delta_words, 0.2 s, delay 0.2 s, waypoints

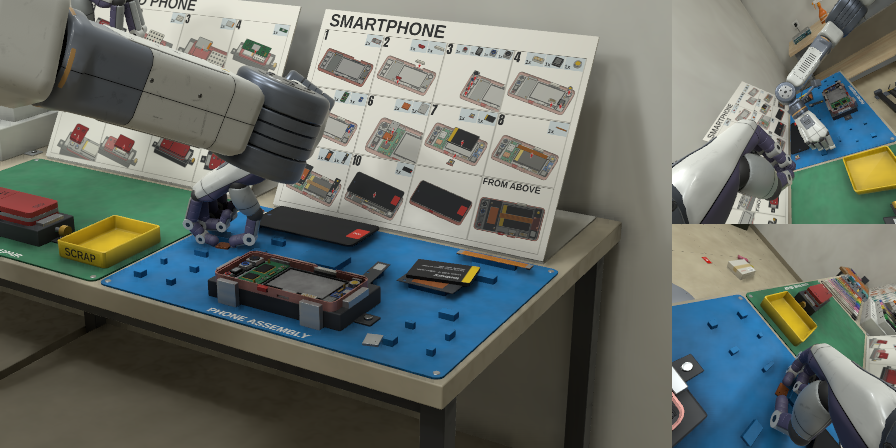R -157 563 1379, 0 100 0, -97 0 24, 6, tips 17 31 107, 18 60 108, 6 43 74, -10 40 66, -22 39 59. L -302 333 1494, 17 98 -11, -94 20 29, 0, tips 14 -39 123, 21 -48 125, 4 -49 124, -12 -51 122, -28 -53 110. Base. Camera 561, 0 36 93, 100 1 0

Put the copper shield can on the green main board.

R down 1 close 6t501504498i501496498m500500495r500500495l501500497 L right 0t500497499i501498500m500500500r500500500l500500500 B500500500
